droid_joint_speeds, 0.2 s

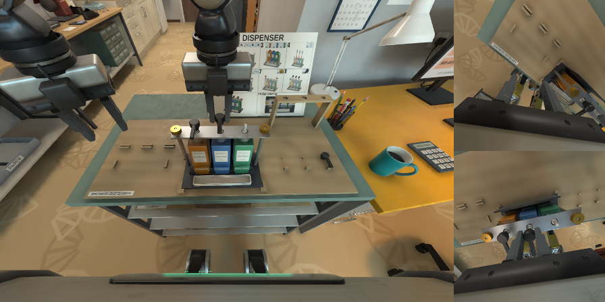R joints 119 11 -104 95 118 -81 77, 386 16 215, 0 0 -100, 3 -100 0, 23. L joints 97 64 -74 124 105 -106 -88, 338 245 221, 0 0 -100, 49 -87 0, 50. Torso joints 389. Base. Head 0 52. Camera 115 0 435, 62 0 -79, 0 -100 0

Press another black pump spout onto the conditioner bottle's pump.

[0.00, 0.01, -0.03, 0.08, -0.05, 0.06, 0.10, 0.89, 0.00, 0.00, 0.00, 0.00, 0.00, 0.00, 0.00, 0.55, 0.000, 0.000, 0.000, 0.00, 0.00, 0.00]
